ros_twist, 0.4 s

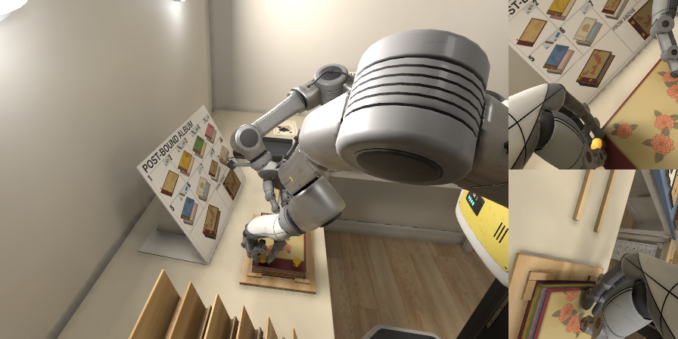R 538 -123 866, -28 72 -64, -69 -61 -39, 8, tips 17 38 135, 25 63 136, 7 63 135, -11 44 71. L 572 35 862, 0 1 -100, -96 29 0, 10, tips 16 -36 134, 25 -64 135, 6 -61 135, -11 -46 60. Base. Camera 535 551 1411, 11 -85 -52, -99 -15 4

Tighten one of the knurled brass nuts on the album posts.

right_twist: {linear: {x: 0.000, y: 0.000, z: 0.000}, angular: {x: 0.00, y: 0.00, z: 0.00}}
right_gripper: {position: 0.014}
right_thumb: {thumb_x: 0.000, thumb_y: 0.000, thumb_z: 0.000}
right_index: {index_x: 0.000, index_y: 0.000, index_z: 0.000}
right_middle: {middle_x: 0.000, middle_y: 0.000, middle_z: 0.000}
right_ring: {ring_x: 0.000, ring_y: 0.000, ring_z: 0.000}
left_twist: {linear: {x: 0.000, y: -0.001, z: 0.000}, angular: {x: 0.00, y: 0.01, z: -0.20}}
left_gripper: {position: 0.013}
left_thumb: {thumb_x: 0.000, thumb_y: 0.037, thumb_z: 0.011}
left_index: {index_x: 0.001, index_y: -0.010, index_z: 0.003}
left_middle: {middle_x: 0.000, middle_y: -0.015, middle_z: 0.006}
left_ring: {ring_x: 0.000, ring_y: 0.000, ring_z: 0.000}
cmd_vel: {linear: {x: 0.000, y: 0.000}, angular: {z: 0.000}}
